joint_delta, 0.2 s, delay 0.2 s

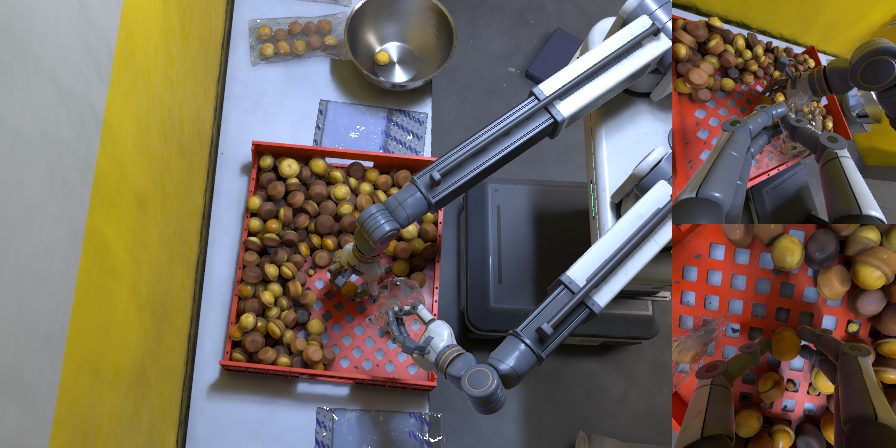R joints -37 83 261 6 -65 70, 640 299 50, 19 26 -95, 82 -57 0, 29, tips 0 -24 146, 12 22 147, -12 23 147. L joints 46 89 98 56 -93 36, 548 389 219, 56 -62 -55, -36 -78 52, 0, tips 0 3 146, 12 -4 148, -12 -4 148. Torso joints 602. Camera 661 725 1664, 1 -33 -94, -100 -5 1

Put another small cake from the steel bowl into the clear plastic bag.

R499484504500517499499t500500500i500499500m500499500 Lt500490495i500510495m500510495
